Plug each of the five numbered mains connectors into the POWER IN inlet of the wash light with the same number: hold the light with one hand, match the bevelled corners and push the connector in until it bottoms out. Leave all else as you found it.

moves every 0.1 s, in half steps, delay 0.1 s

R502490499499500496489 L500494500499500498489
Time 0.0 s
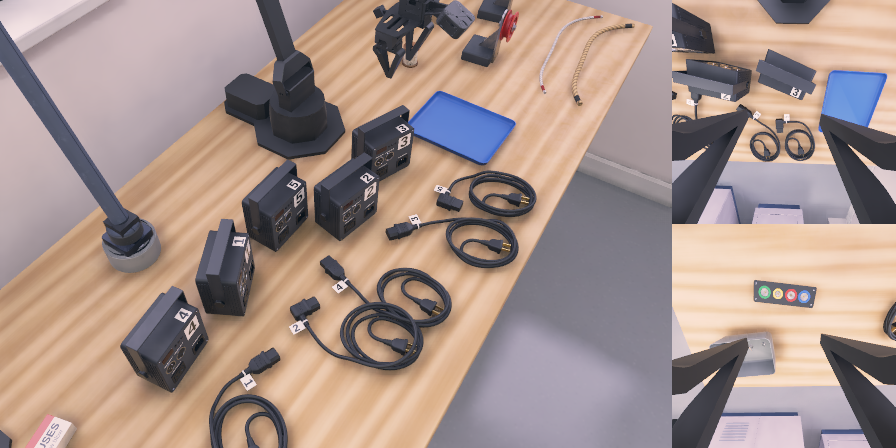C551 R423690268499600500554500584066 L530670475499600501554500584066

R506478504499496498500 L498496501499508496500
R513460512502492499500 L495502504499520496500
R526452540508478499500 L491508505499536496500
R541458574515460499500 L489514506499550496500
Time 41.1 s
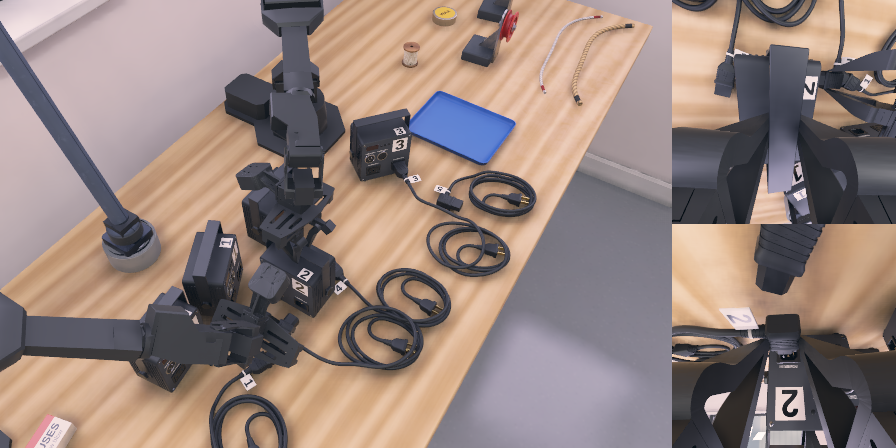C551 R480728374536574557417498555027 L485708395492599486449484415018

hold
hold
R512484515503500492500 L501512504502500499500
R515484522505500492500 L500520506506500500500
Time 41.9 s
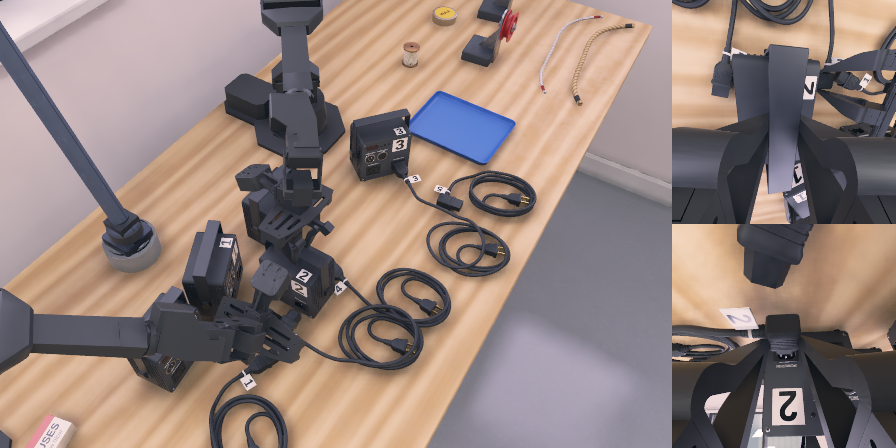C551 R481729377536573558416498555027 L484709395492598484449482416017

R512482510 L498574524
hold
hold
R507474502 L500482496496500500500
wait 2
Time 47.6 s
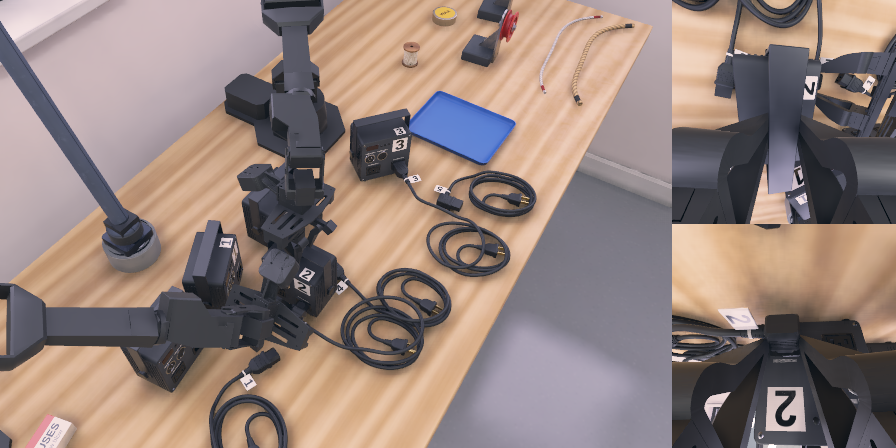C551 R485728383541570558418500557027 L485709396493599485450484415017

R511438500513502482500
hold
R511438500508502486500
hold
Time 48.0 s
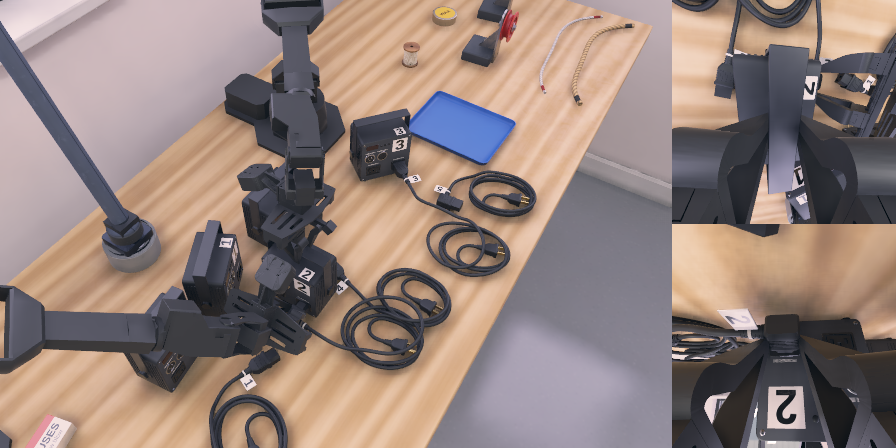C551 R485728382543567561418500557027 L485709396493599485449484415017

hold
R508450544507498491500 L478528500504502505500
R505462581509494495500 L466566506514504508500
R504464590 L464576507516504509500
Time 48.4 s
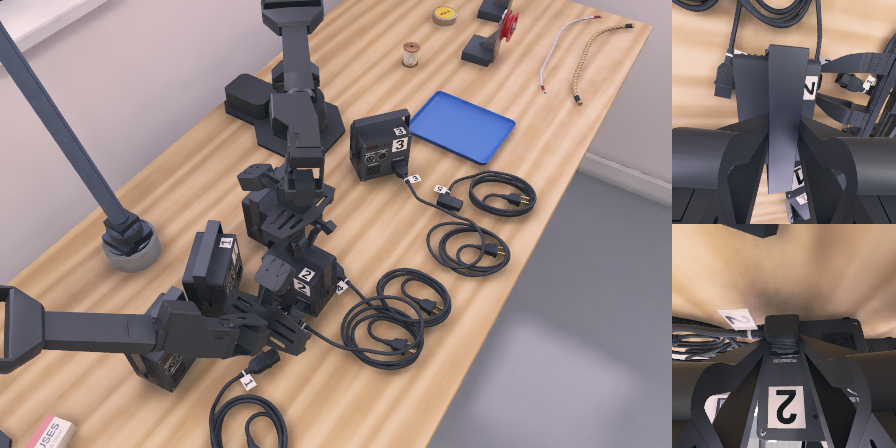C551 R485728383543566561418499558027 L485709396493599485449484415017

L462576508
R504472500502500495500 L500482496496500500500
hold
hold
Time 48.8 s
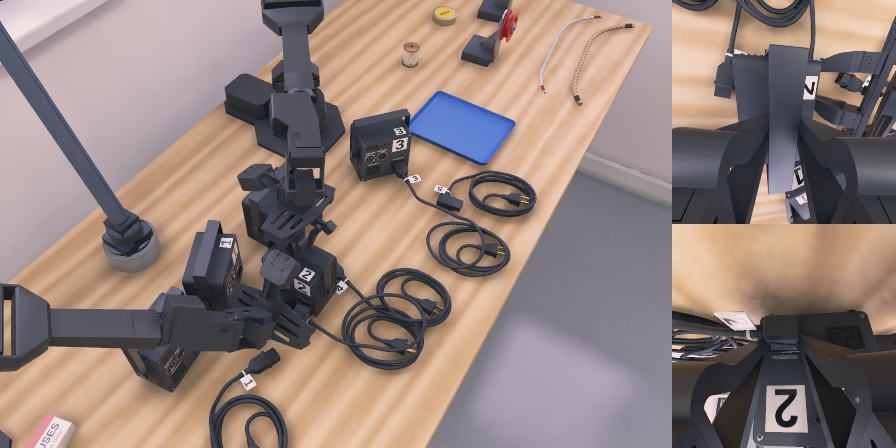C551 R487728385543566562418499558027 L485709396493599485450484415017

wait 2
R501478491 L499482496
R501482487499502496500
R502484482
R501486480 L499480496
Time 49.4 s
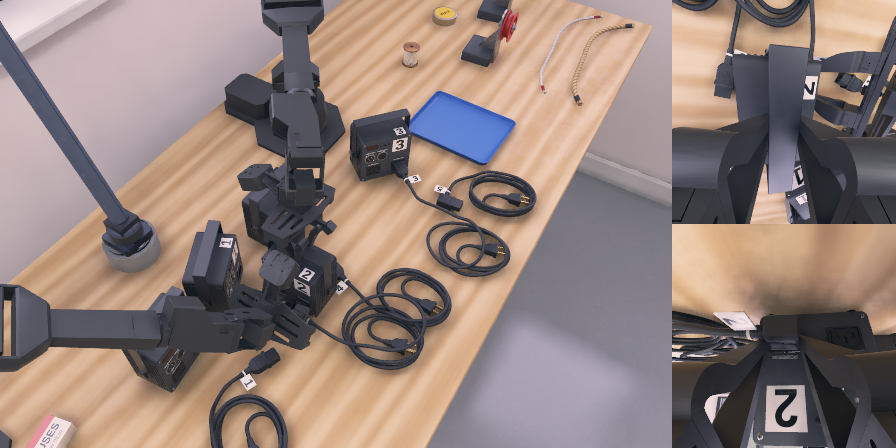C551 R486728385543565562418500558026 L485709396493599485450484415017

R503486480497502499500
hold
hold
hold
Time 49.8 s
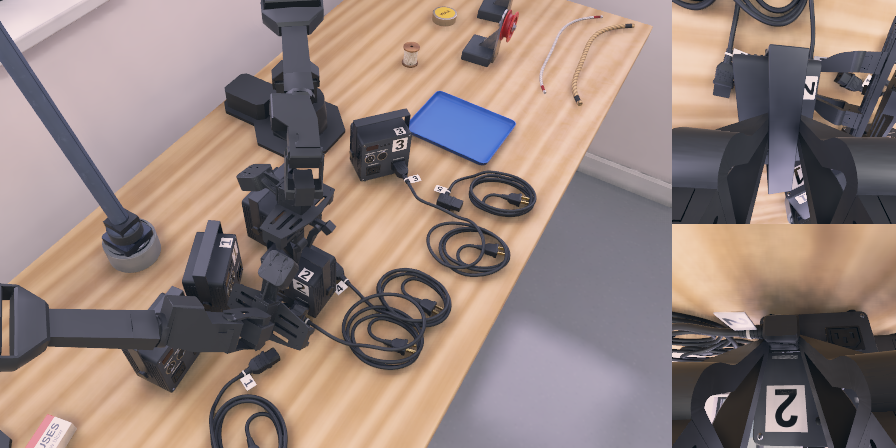C551 R486728385543566562418499558026 L485709396493599485449483415017

R506486483499502496521
hold
hold
hold
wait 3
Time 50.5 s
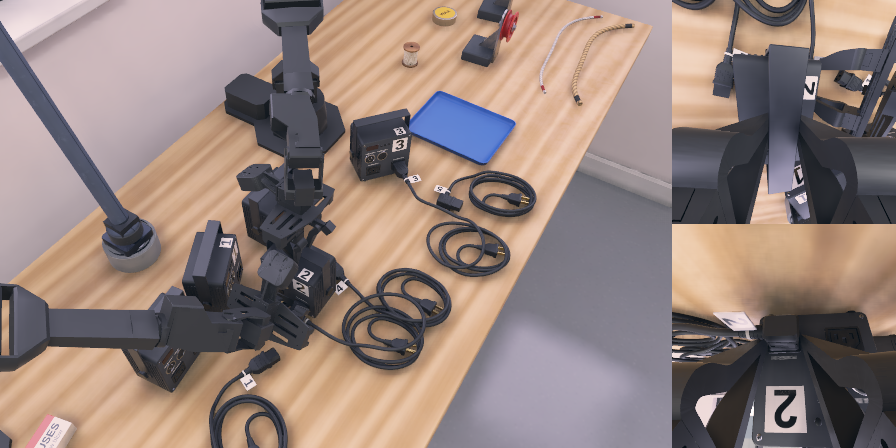C551 R486728385543566562418500557036 L485709396493599485449483415017

hold
hold
hold
R500446477500502496497 L500468494491500499500
R489416472502502495500 L498452490489500500500
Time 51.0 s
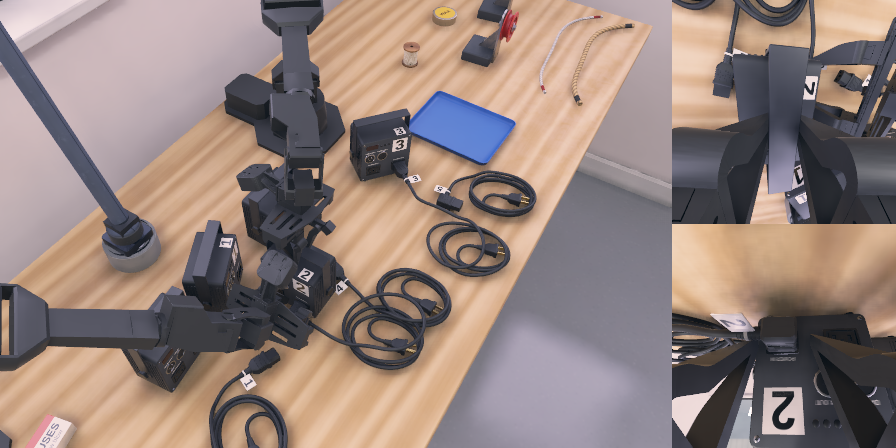C551 R485728385543566562418500557047 L485709396493599485449483415017

R482406453506504498500 L500426487485498499500
R483410438507508497500 L507398489482496498500
R488436434507510497500 L518368496482490498500
R487460438507510497500 L536350504482482498500
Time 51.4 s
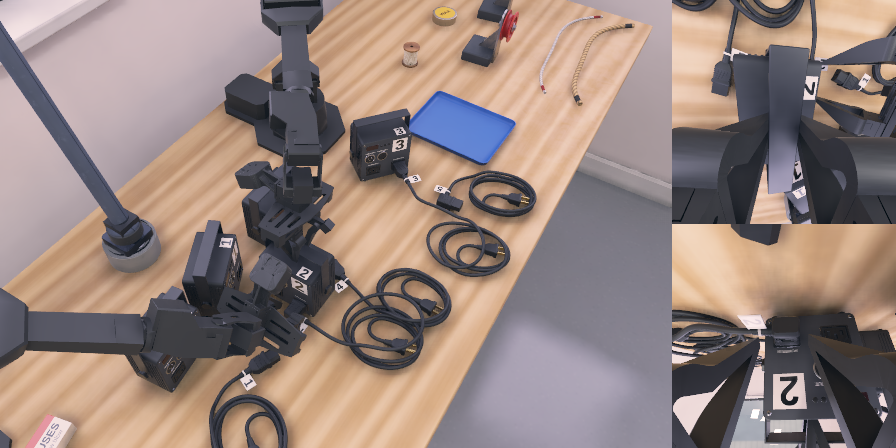C551 R482723378542567561419497559044 L485706395493599485449484415017

R485462450505508496500 L568362521482464498500
R480466454 L598388538482446498500
R480450465502504493500 L615424551482436498500
R484436474503504490500 L613452562484432497500
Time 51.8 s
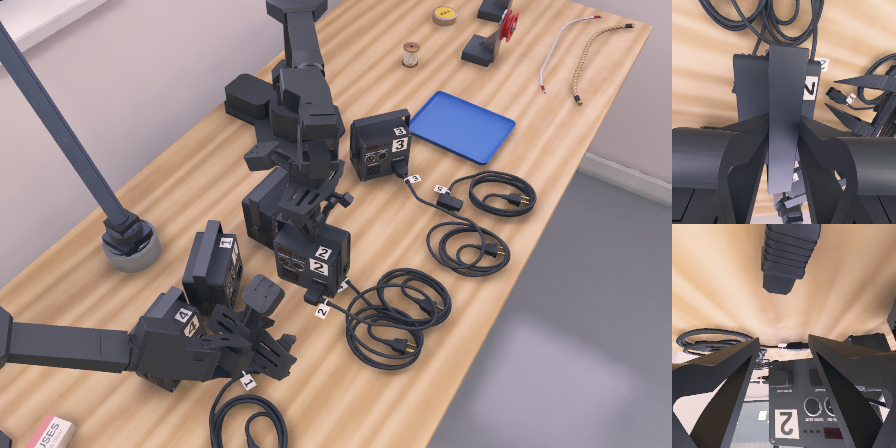C551 R480724370542568560422495562044 L494696398496598483466483408017

R486438475502504489500 L600460571486430497500
R491446471503506490500 L583454580486428497500
R494456468503508490500 L568448590486428497500
R497462463505510490500 L558446596488428496500
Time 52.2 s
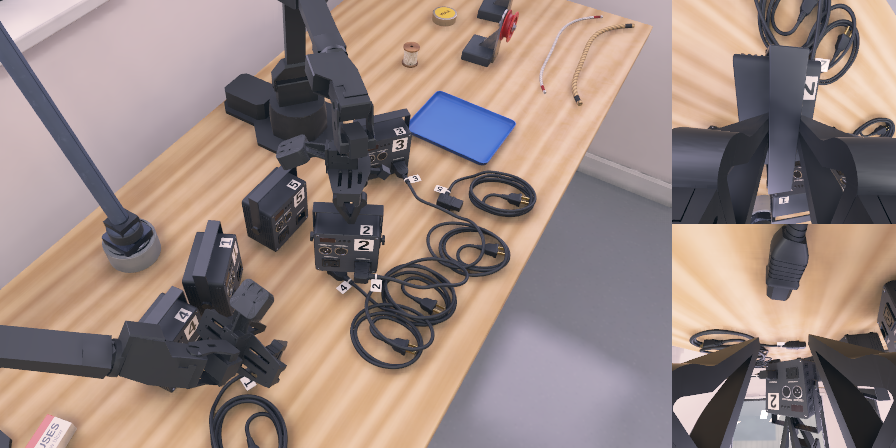C551 R477722367544568559422495563044 L508696409502599483502483402017

R493462460503510490500 L554456597488430496500
R487456460503510490500 L554468597487430494500
R477448462502506493500 L540474605487436494500
R466444468499502492500 L515472614487444494500
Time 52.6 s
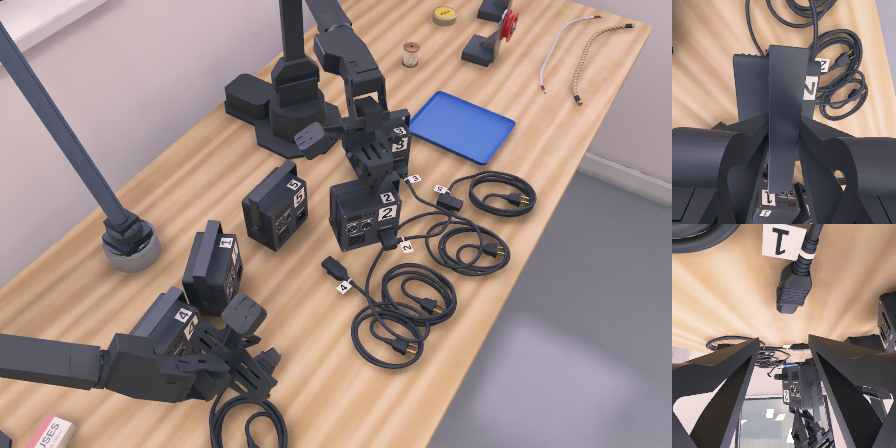C551 R474722361546567558425495566044 L516696423509598485538482409017

R467448474 L479468615490458495500
R468462484 L454472609490468497500
R476494492498498494500 L446494589
R483522500499498498500 L450520566495488498500
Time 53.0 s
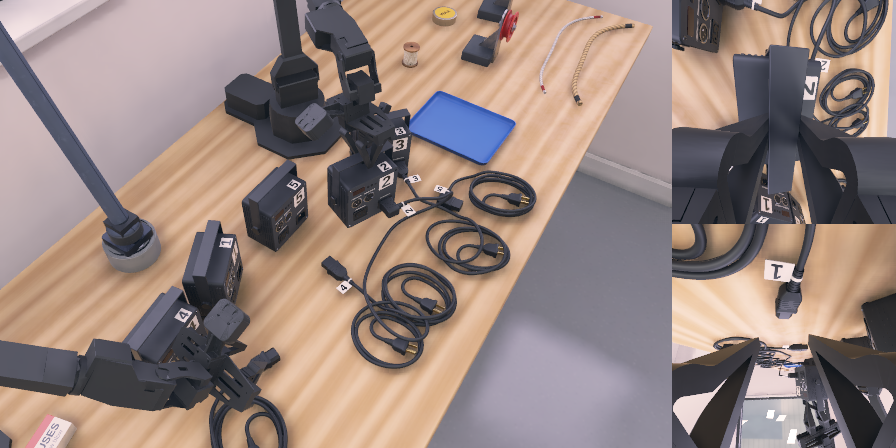C551 R469721357546568557425496566044 L513695439513598486557481420017

R491530504500500500500 L465546543497494499500
R496532506 L478558527500496500500
R498528505499502503500 L489544515500496500500
hold
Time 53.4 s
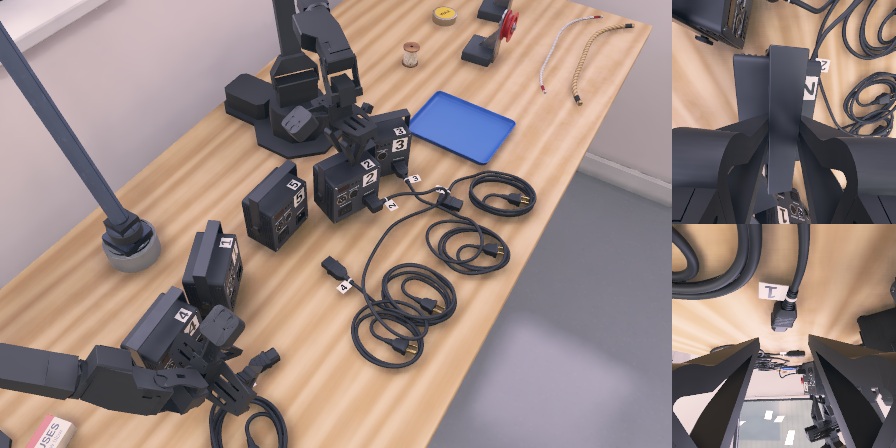C551 R468725357546568557425496565044 L508703446512598488558483420017

hold
hold
hold
hold
L504512500
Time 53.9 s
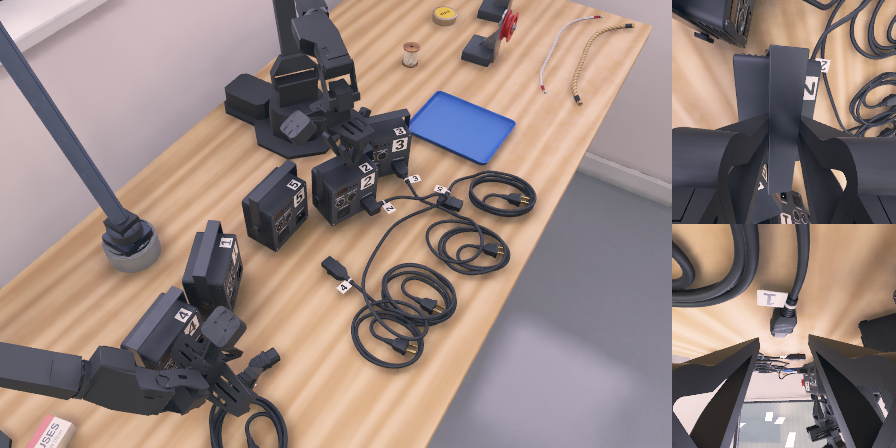C551 R468727358546569556425496566044 L507706447512599488558483420017

L505528502497494499500
L507528502
L507520502
hold
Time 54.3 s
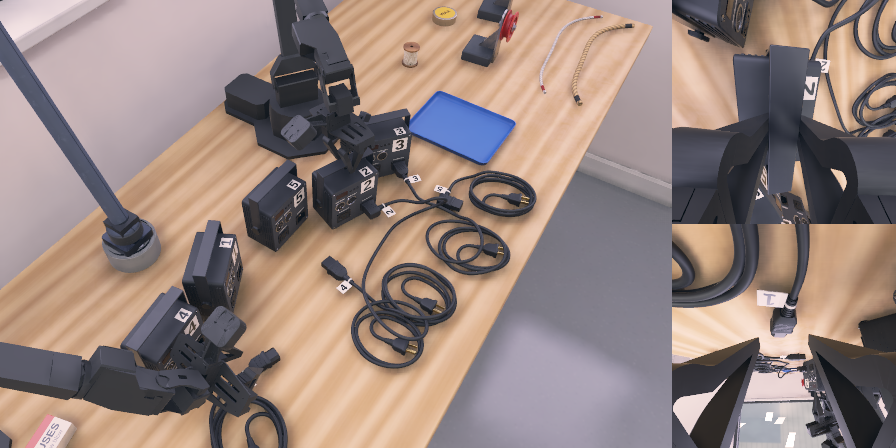C551 R468727358546569556425496566044 L507709447513598487558482421017

hold
R501498502 L504510500500494500531
hold
hold
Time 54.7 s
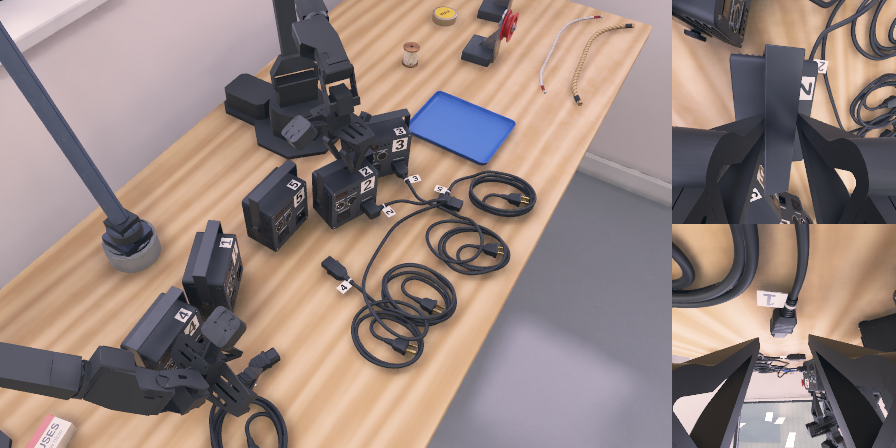C551 R468727358546569556425496566044 L508709447513598486558481421027

hold
hold
hold
hold
hold
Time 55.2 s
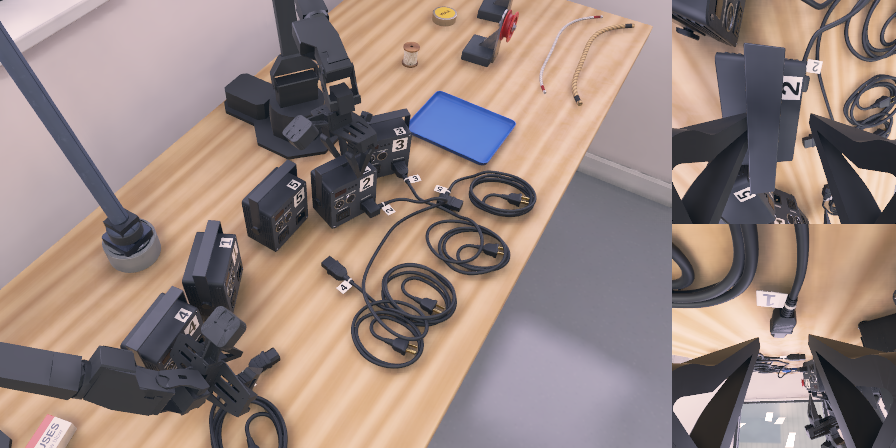C551 R468727358546569556425496566044 L508708446515598484559478422047

L489476506501498502508
L478438500497496503500
L453420483502488510500
L431412458504478516500
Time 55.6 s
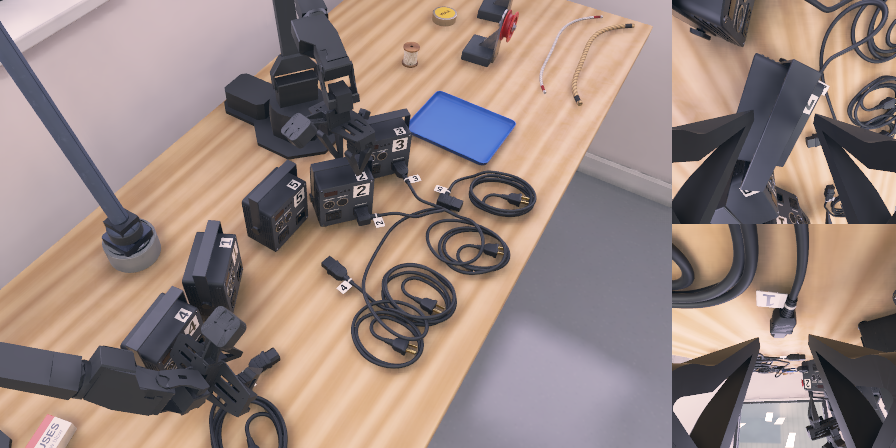C551 R467727358546569556425496566044 L507706447513598487561482423055

L408434432510470522500
L393462410515464524500
L388476395517460522500
L384476390513458517500
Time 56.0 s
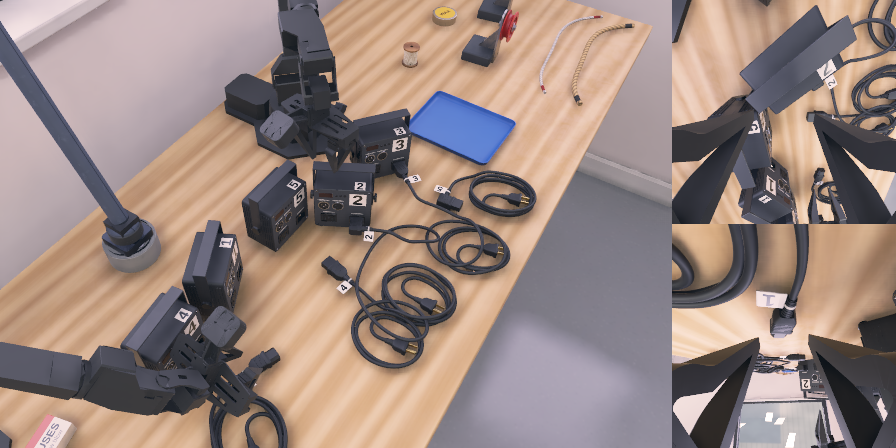C551 R467727358546569556425496566044 L494697437504600494575493434055

L381476389511458511500
L377478390510458509500
L374484392508456505500
L371490397508454503500
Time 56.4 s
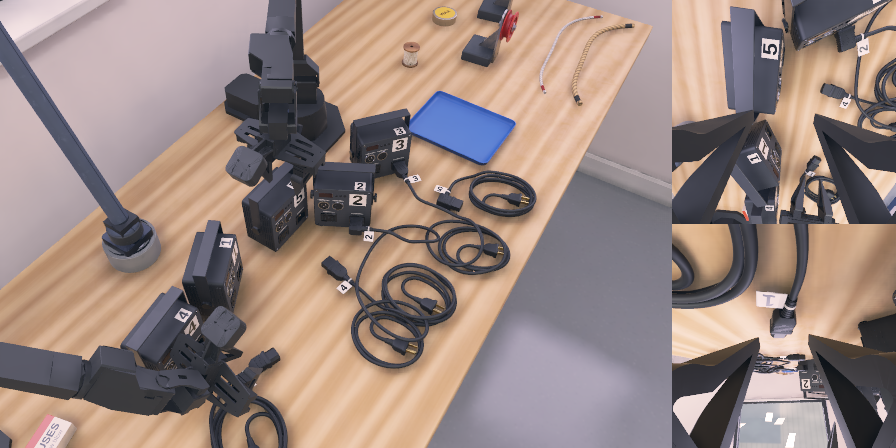C551 R467727358546569556425496566044 L476694421498600501589502455055

L373486402503456503500
L378482409499458503500
L389480420495462504500
L400488433493466503500
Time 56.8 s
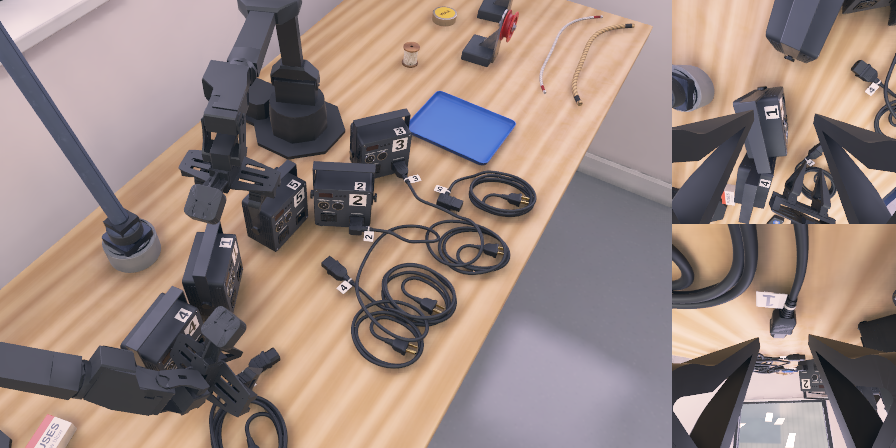C551 R467727358546569556425496566044 L458693406496600504598504480055

L423508454493474503500
L446526471494484502500
L468524484
L483512489
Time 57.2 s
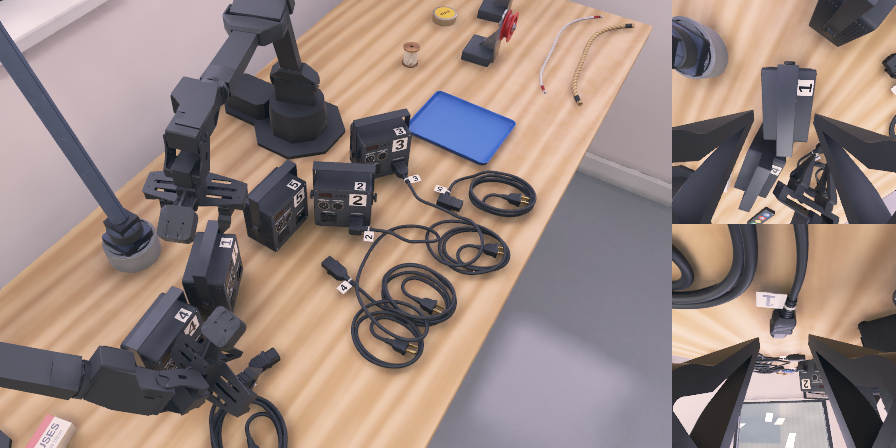C551 R467727358546569556425496566044 L447696399495600501600505493055

hold
hold
R514498510502500495500 L505512496498496501500
R528502517503502492500 L512528491
